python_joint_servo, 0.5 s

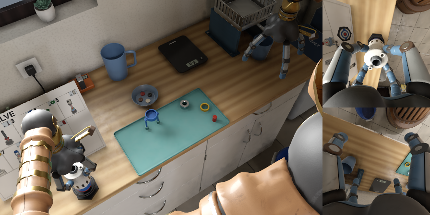R joints 99 61 -115 126 52 -89 -17, 424 -421 216, 0 0 -100, 64 77 0, 195, tips 0 -110 179, 109 0 179, 0 109 179, -109 0 179. L joints 66 63 -104 91 63 -78 68, 638 407 165, 0 -1 -100, -80 -60 1, 60, tips 0 40 178, 41 -1 178, 0 -39 178, -38 -1 178. Torso joints 668. Camera 131 458 1050, 43 -39 -81, -72 -69 -5
right.servo_j([1.725, 1.058, -2.005, 2.191, 0.913, -1.553, -0.288])
right.gripper.move(0.195)
right.move_thumb(0.000, -0.110, 0.179)
right.move_index(0.109, 0.000, 0.179)
right.move_middle(0.000, 0.109, 0.179)
right.move_ring(-0.109, 0.000, 0.179)
left.servo_j([1.159, 1.102, -1.819, 1.594, 1.093, -1.357, 1.183])
left.gripper.move(0.060)
left.move_thumb(0.000, 0.040, 0.178)
left.move_index(0.041, -0.001, 0.178)
left.move_middle(0.000, -0.039, 0.178)
left.move_ring(-0.038, -0.001, 0.178)
torso.move(0.668)

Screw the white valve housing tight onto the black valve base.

right.servo_j([1.725, 1.059, -2.004, 2.192, 0.915, -1.554, -0.288])
left.servo_j([1.146, 1.057, -1.850, 1.522, 1.056, -1.298, 1.158])
left.gripper.move(0.045)
left.move_thumb(0.000, 0.010, 0.164)
left.move_index(-0.001, 0.001, 0.155)
left.move_middle(0.000, 0.002, 0.155)
left.move_ring(0.002, -0.002, 0.156)
